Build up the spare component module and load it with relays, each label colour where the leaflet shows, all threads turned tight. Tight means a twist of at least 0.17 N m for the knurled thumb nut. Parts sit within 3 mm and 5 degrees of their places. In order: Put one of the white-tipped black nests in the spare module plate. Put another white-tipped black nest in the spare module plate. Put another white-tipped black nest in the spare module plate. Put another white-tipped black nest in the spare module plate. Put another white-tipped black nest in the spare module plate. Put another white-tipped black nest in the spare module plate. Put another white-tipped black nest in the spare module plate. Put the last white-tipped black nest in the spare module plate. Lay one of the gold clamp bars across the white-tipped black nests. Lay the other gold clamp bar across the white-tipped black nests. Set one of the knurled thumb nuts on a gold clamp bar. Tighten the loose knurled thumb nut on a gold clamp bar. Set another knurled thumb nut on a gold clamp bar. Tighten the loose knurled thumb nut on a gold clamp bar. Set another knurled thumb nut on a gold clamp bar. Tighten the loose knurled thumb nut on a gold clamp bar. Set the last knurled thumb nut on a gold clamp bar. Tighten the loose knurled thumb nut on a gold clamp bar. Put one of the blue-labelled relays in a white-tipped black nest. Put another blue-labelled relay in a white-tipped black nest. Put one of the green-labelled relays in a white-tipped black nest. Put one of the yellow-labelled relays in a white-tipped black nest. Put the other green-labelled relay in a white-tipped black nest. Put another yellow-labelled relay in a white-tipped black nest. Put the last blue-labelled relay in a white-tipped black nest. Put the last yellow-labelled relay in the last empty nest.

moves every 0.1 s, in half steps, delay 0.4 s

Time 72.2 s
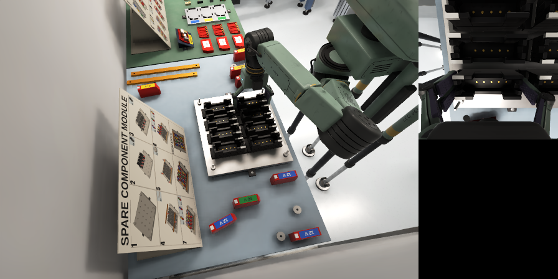C561 R535670383503599485402501483112e575609312

R404492557506556493460
R393510566508562494460
R390512568508564494460
R393510564507564496460
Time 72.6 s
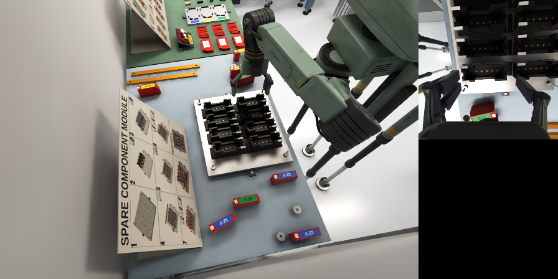C561 R530654385503599485400502491103e572605316

R389512565507566498462
R388514567508566500500
R390512568508566500500
R393512566506564500500
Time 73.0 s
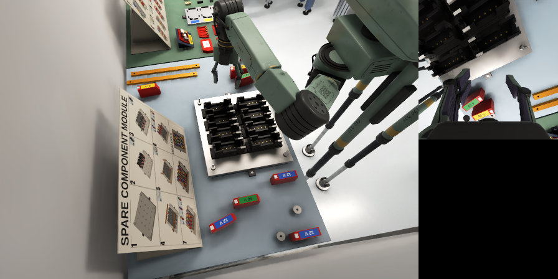C561 R508654398503599489406507535067e548610326

R391514566506564502500
R393516564508564502500
R403522559508558502500
R432538540505540504500
